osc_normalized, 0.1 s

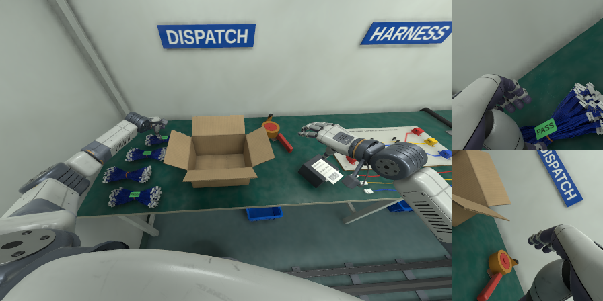R 549 -229 256, 54 8 -84, 51 75 41, 96, tips 15 -12 123, 21 106 124, 4 106 125, -13 107 122, -28 104 102. L 672 490 78, 13 4 -99, -95 -27 -14, 60, tips 15 -9 124, 21 -84 125, 4 -84 125, -12 -85 122, -27 -87 109. Base. Camera 126 14 663, 63 12 -77, 19 -98 0

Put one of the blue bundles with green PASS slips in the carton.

[0.000, 0.000, 0.000, 0.000, 0.000, 0.000, -1.00, 0.000, 0.000, 0.000, 0.000, 0.000, 0.000, 0.000, 0.000, 0.000, 0.000, 0.000, 0.000, 0.000, 0.000, 0.000, 0.002, -0.001, -0.059, 0.000, -0.001, -0.019, -0.02, 0.000, 0.000, 0.000, 0.000, 0.000, 0.000, 0.000, 0.000, 0.000, 0.000, 0.000, 0.000, 0.000, 0.000, 0.000, 0.000, 0.000, 0.000]
